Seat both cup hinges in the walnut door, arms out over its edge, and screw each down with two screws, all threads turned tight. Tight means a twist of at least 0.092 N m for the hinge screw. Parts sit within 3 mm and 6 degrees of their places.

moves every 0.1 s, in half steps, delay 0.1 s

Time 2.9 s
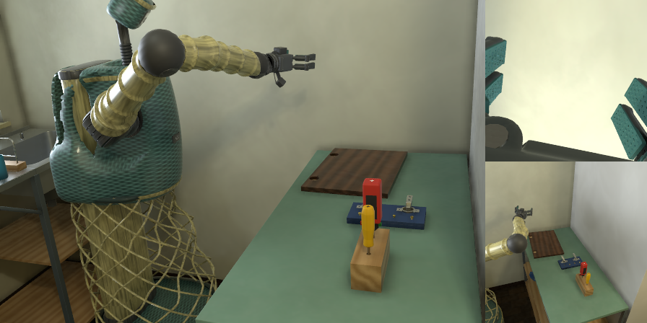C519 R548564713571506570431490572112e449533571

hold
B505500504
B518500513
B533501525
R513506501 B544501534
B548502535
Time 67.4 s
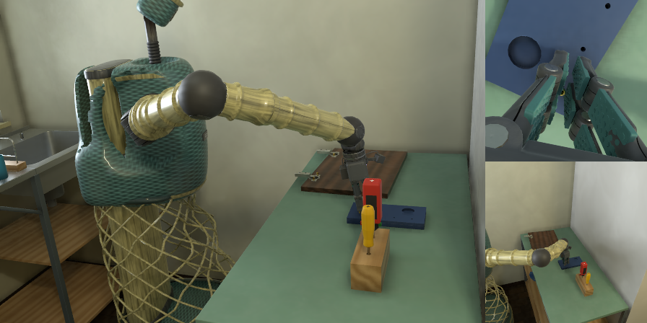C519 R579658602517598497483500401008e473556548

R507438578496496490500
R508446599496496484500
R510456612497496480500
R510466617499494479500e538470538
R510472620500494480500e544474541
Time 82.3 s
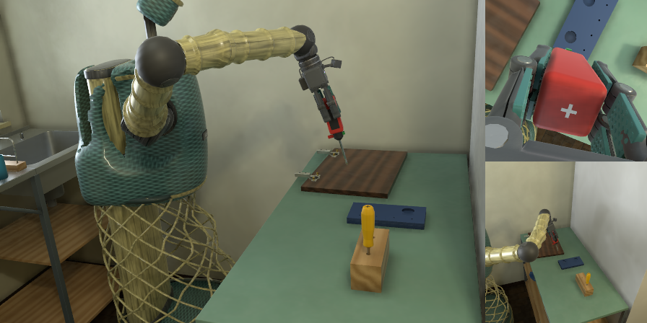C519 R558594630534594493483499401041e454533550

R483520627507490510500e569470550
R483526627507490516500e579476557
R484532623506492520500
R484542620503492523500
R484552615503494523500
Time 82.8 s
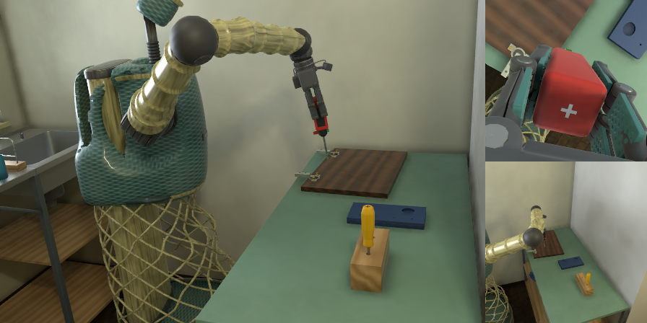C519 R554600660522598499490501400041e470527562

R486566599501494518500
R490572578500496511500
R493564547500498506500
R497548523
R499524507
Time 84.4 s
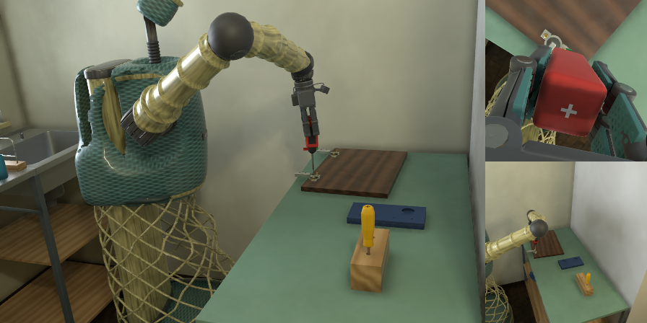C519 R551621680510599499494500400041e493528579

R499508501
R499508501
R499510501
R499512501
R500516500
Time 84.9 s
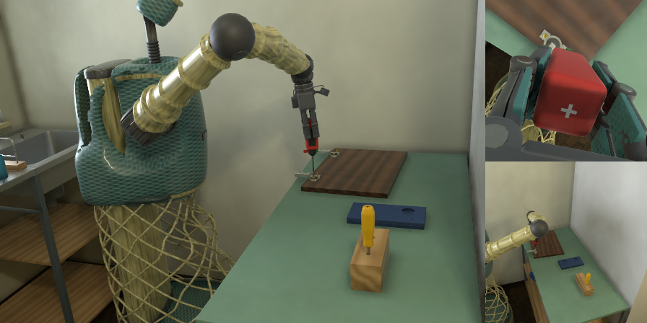C519 R550623680511599499494499400041e493528579

hold
R500518500
hold
R500518500
R500518500
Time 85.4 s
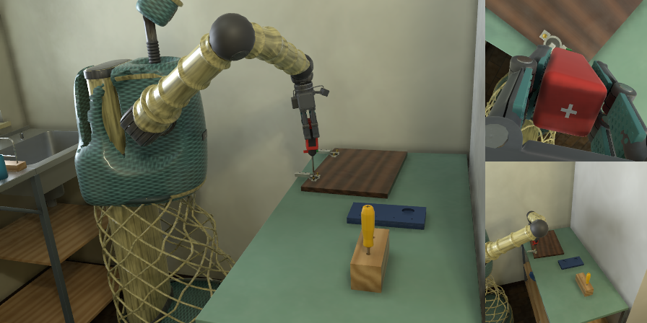C519 R550623680511599499494499400041e493528579

R500518500
R500520500
hold
hold
R500518500
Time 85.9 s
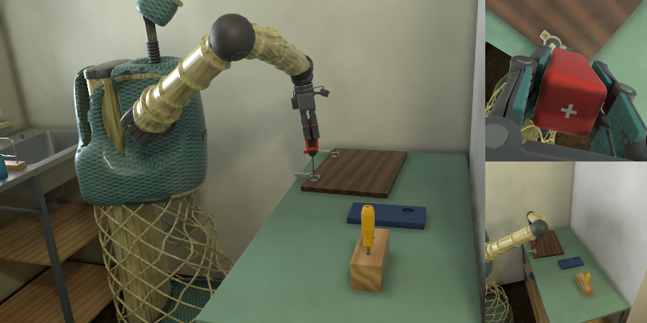C519 R550624680511599499494500400041e494529579

R500518500
R500518500
R500518500
R500518500
R500518500
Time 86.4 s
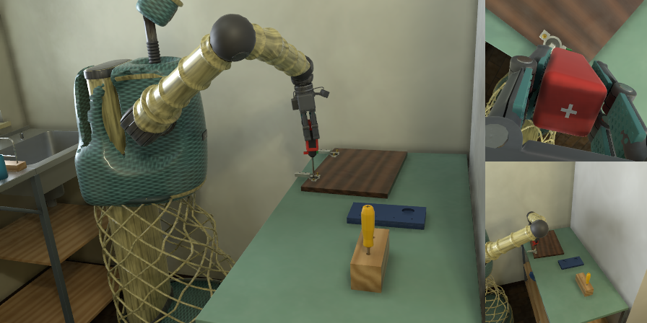C519 R550624680511599499494500400041e494529579

R501518501
R501518501
R500518500
hold
hold
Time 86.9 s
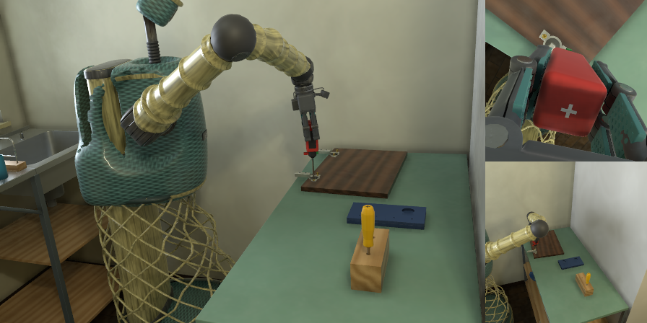C519 R550625680511599499494500400042e494529579

hold
hold
hold
hold
hold
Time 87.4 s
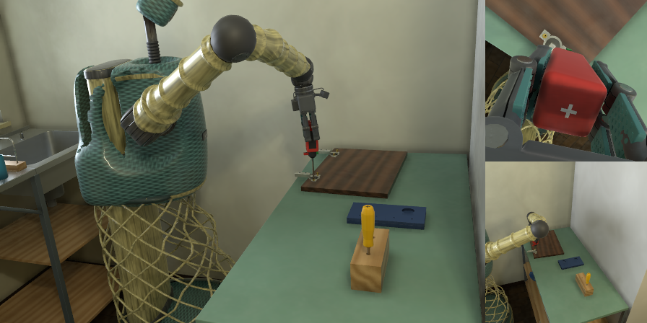C519 R550625680511599499496500400041e494529579

hold
R500510500
R500506500
R500504500
R500500500500502500500
R500498500500498500500
R500496500500494500500
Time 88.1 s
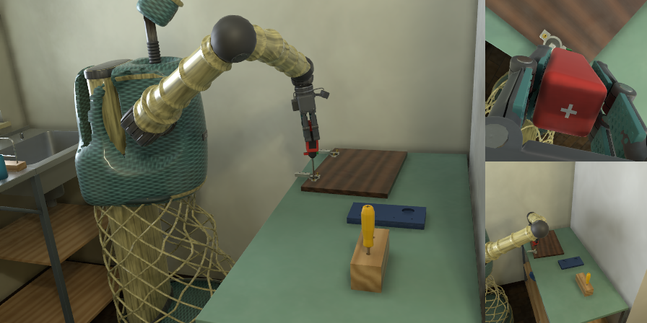C519 R550625680511599499496500400041e494529579

R499488501500494500500
R500480503
R503468508
R507462518
R517466537500504500500
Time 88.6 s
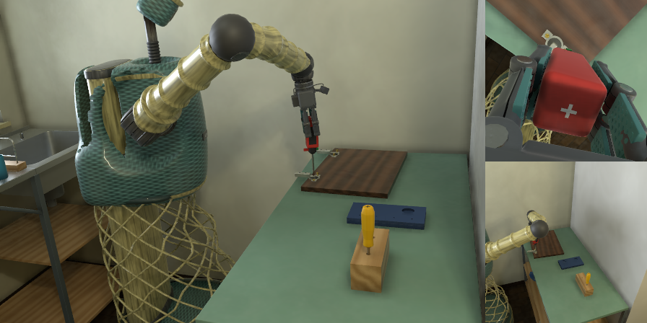C519 R551619682510599500499500400041e493528580

R525478554
R521498550500504500500
R514512531
R507510513
hold
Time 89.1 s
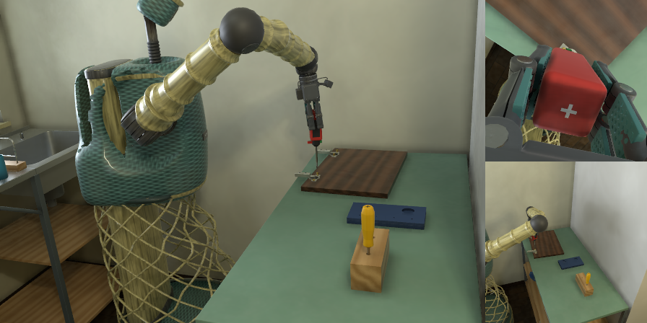C519 R556619691510599500496500400041e500526589

hold
hold
hold
hold
R499500499
hold
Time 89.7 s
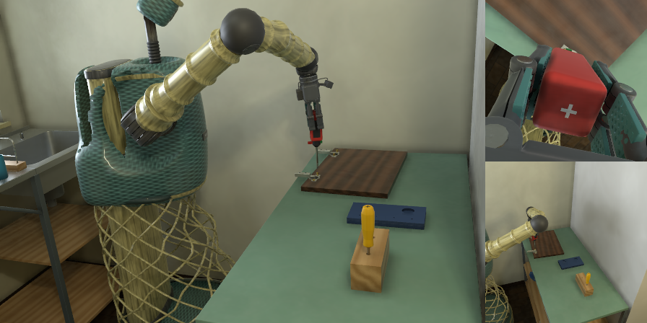C519 R556619691510599500496500400041e500526588

hold
hold
R499500499
R497504497
R497506497
R499504499
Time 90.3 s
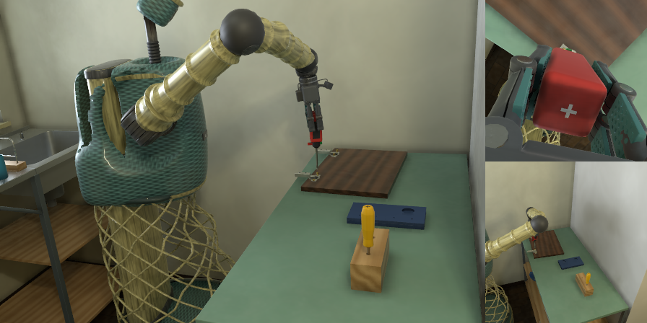C519 R555620690510599500496500400041e499526588

R499504501
R499508501
R499510501
R500510500
R500508500
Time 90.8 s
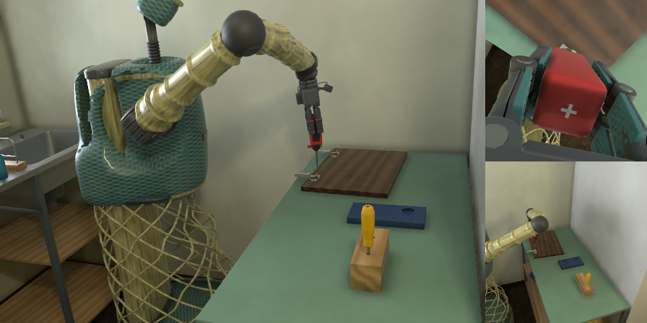C519 R555623690511599500496500400041e500528588

R500510500
R499512501
R500516500
R500518500
hold
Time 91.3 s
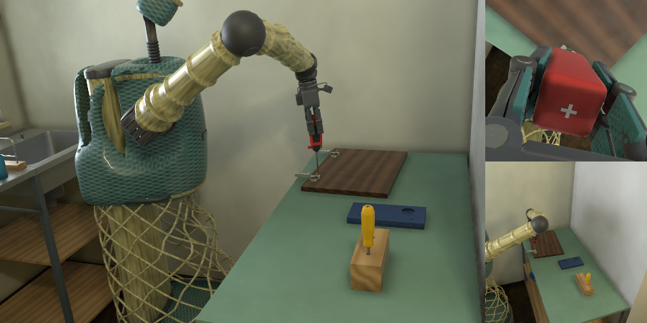C519 R555623691511599500496500400041e501528588

R500518500
R500518500
R500520500
hold
hold
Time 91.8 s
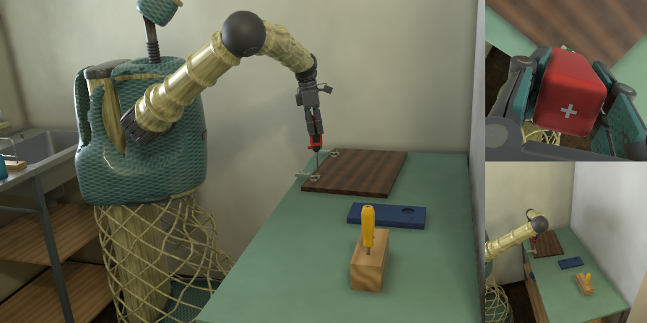C519 R555623691511599500496500400041e501528588

R500520500
hold
hold
R500518500
R500518500
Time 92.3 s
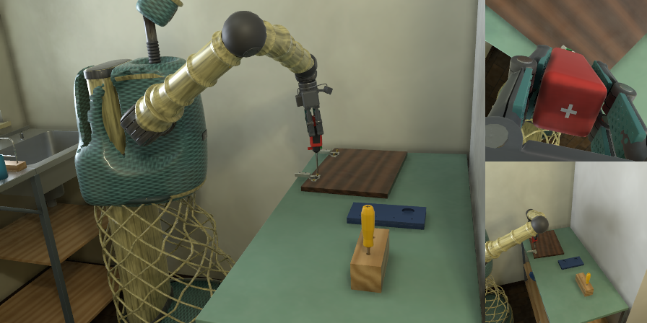C519 R555624691511599500496500400041e501528588

R500518500
R500518500
R500518500
R499518499
R499518499
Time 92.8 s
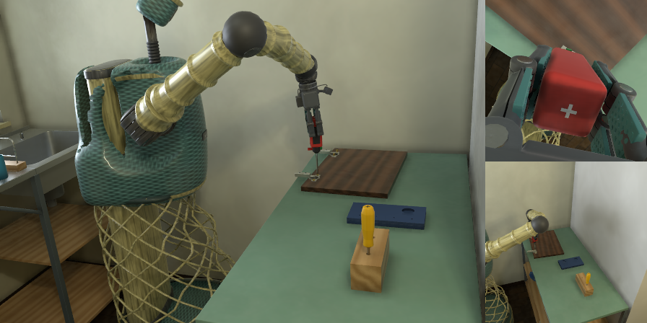C519 R555624691511599500496500400041e501528588

R500518500
R500518500
hold
hold
hold
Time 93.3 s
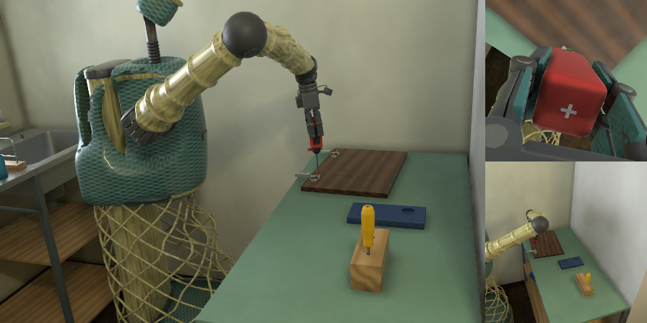C519 R555625691511599500497500400041e501529588

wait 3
R500510500
R500508500
R499504499
R499502499499502501500
R499500499499498501500
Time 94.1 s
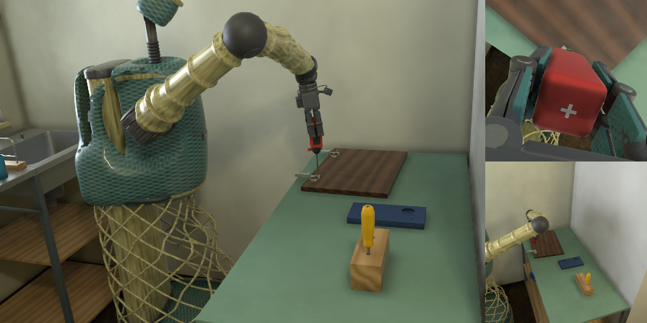C519 R555625691511599500498500400041e501529588

R500496500499494501500
R500488500499494501500
R500476503
R506460514499500499500
R514450531500500494500
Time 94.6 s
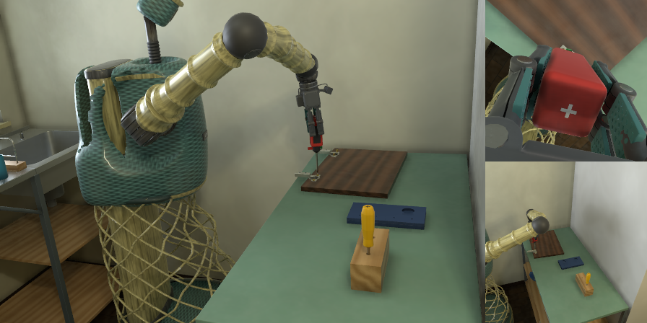C519 R555623691510599500501500400041e501528587

R530450561504500490500
R541454589507500487500
R549468606506502489500
R553480613e549488601
R555494615501502501500e555500609
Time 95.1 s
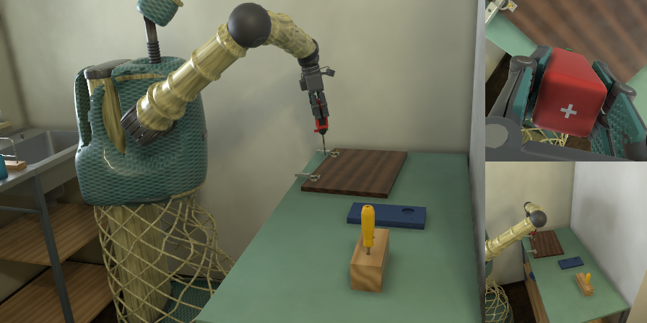C519 R565611711519598503500503400041e509523607

R553504613500502506500e558512612
R548518605497502508500
R542528593493502510500
R528534565496502507500
R515532535
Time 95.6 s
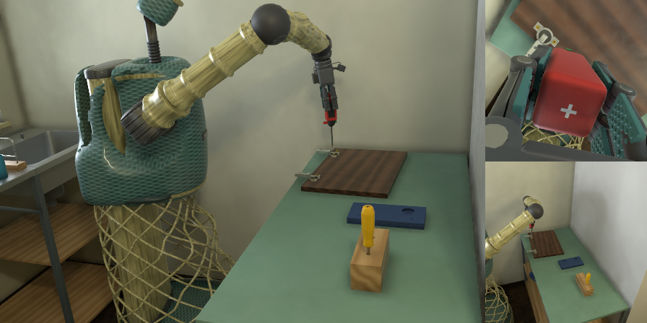C519 R578615739511599499498499400041e523529635

R506518509500500500500
R500504500
hold
hold
R500506500
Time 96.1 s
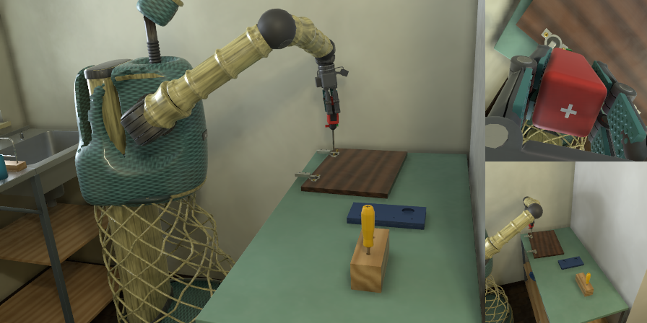C519 R579618741510599499498499400041e524531637

R500512500
R499514501
R499510501
R497508500
R499508499
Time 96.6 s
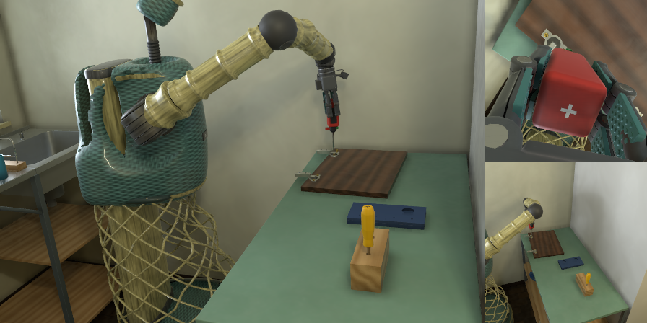C519 R579622741510599499498499400041e525532637

R500510500
R499510501
R499514501
R500518500
R500518500
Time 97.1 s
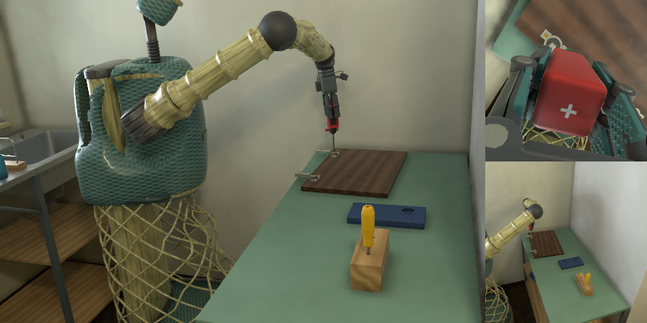C519 R579623741511599499498499400041e525532637

R500520500
hold
R500520500
R500520500
R500520500
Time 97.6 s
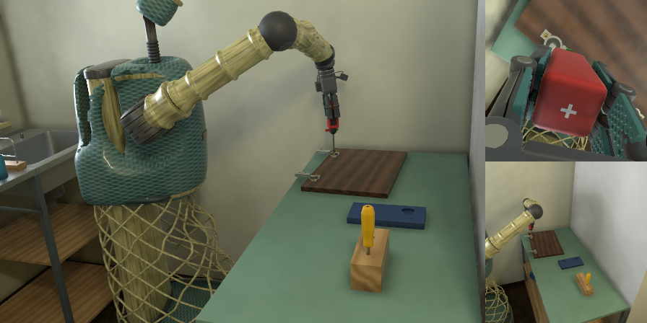C519 R579623741511599499498499400041e525533637

R500520500
R500522500
hold
hold
R500520500
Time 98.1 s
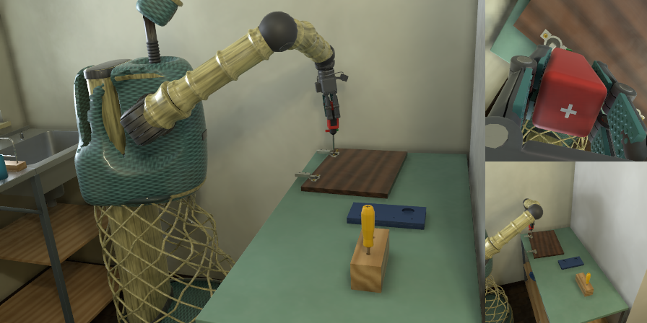C519 R579624741511599499498499400041e526533637

R500520500
R500520500
R500520500
R500520500
R500520500
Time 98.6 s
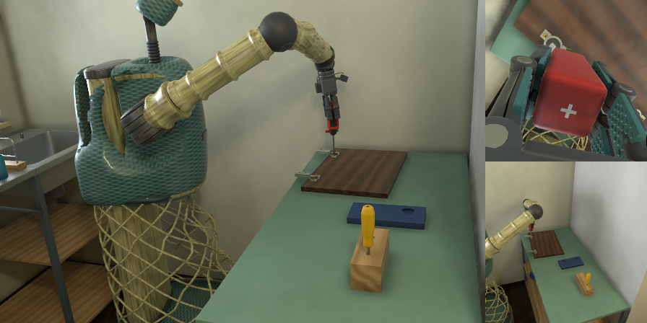C519 R579624741511599499498499400041e526533637

R500520500
R500520500
hold
hold
hold
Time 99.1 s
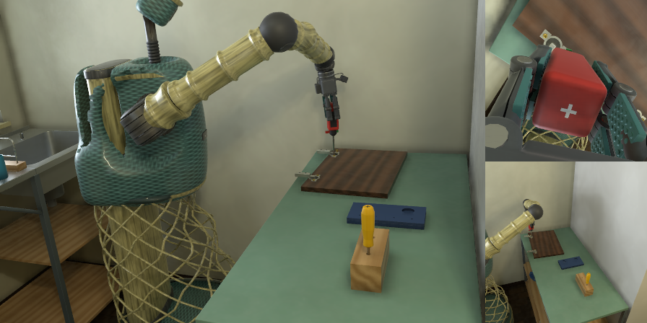C519 R579625741511599499498499400042e526533637

hold
hold
hold
hold
hold
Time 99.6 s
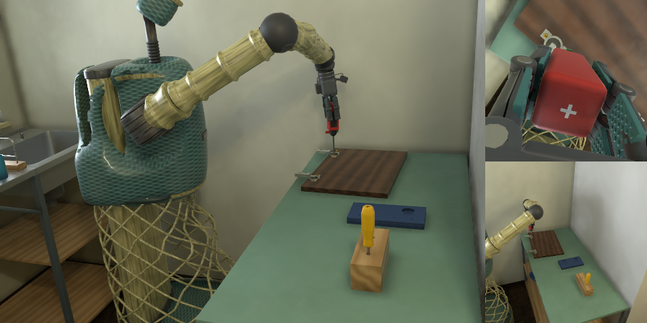C519 R579625741511599499500499400041e526534637

R500512500
R500508500
R500504500
R500502500
R500500500500498503500e499498501
R500498500500492503500
R499490499
R499480501
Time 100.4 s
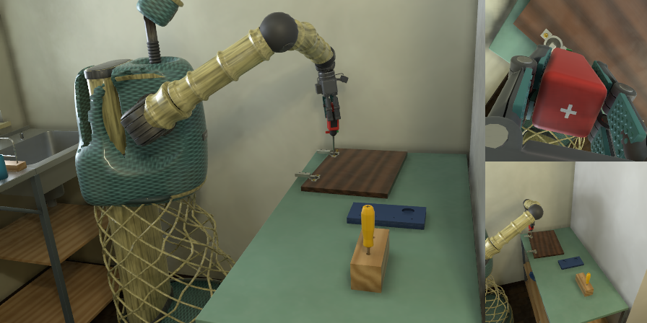C519 R579625741511599500503499400041e526533637

R501468507500500500500
R507462516500502500500
R517466534500504500500
R525478551501504499500
R522498548
